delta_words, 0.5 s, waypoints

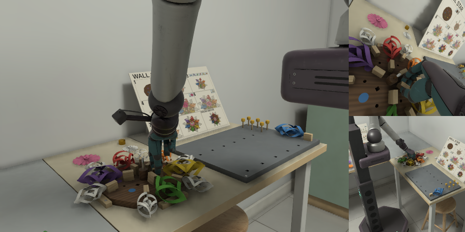R -54 313 695, 0 100 0, -16 0 99, 8, tips 16 35 124, 24 57 125, 6 58 125, -10 43 56, -22 42 51. Base. Camera 339, -1 24 97, 100 3 0

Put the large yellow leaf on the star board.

R right 1 up 27 away 1 open 17t500491500i500510500m500509500r500497504l500499503 B500500500
